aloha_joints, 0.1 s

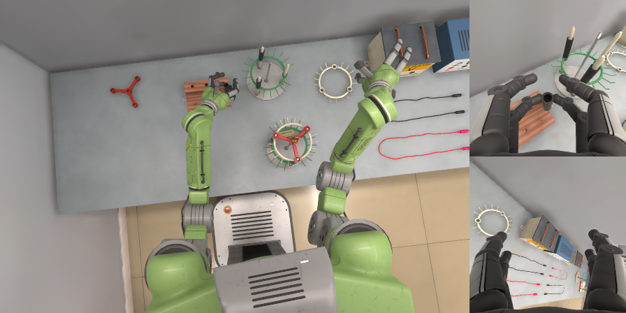R joints 20 5 51 99 38 -131 70, 561 -417 396, 66 -42 -62, 34 -57 75, 126, tips 18 -74 147, 18 74 147, -18 74 147, -18 -74 147. L joints -7 -15 51 76 44 -72 82, 636 44 178, 70 -43 -57, -53 -85 -1, 34, tips 18 25 147, 18 -25 147, -18 -15 144, -18 15 145. Torso joints 737. Base. Camera 236 39 1345, 11 1 -99, -11 -99 -2
[-0.115, -0.260, 0.884, 1.318, 0.761, -1.252, 1.437, 0.27, 0.018, 0.025, 0.147, 0.018, -0.025, 0.147, -0.018, -0.015, 0.144, -0.018, 0.015, 0.145, 0.350, 0.080, 0.897, 1.736, 0.661, -2.287, 1.230, 1.00, 0.018, -0.074, 0.147, 0.018, 0.074, 0.147, -0.018, 0.074, 0.147, -0.018, -0.074, 0.147, 0.737, 0.000, 0.000, 0.000]

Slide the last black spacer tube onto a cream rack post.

[-0.192, -0.192, 0.949, 1.277, 0.718, -1.327, 1.569, 0.27, 0.018, 0.025, 0.147, 0.018, -0.025, 0.147, -0.018, 0.003, 0.137, -0.018, -0.002, 0.137, 0.350, 0.079, 0.897, 1.736, 0.663, -2.288, 1.230, 1.00, 0.018, -0.074, 0.147, 0.018, 0.074, 0.147, -0.018, 0.074, 0.147, -0.018, -0.074, 0.147, 0.737, 0.000, 0.000, 0.000]
